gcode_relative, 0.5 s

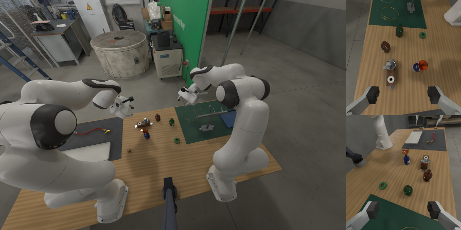R 588 -180 1088, -44 76 -48, 89 43 -14, 80. L 535 222 1095, -8 -66 -74, -99 -4 14, 80. Camera -84 -10 1758, 63 -9 -77, -14 -99 0

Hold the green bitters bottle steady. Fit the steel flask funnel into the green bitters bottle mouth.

T1 G91 G1 X16.0 Y30.1 Z-77.6 A11.4 B1.5 C13.3 S80.0
T2 G91 G1 X34.1 Y-36.8 Z-61.6 A6.4 B-5.1 C-19.2 S80.0
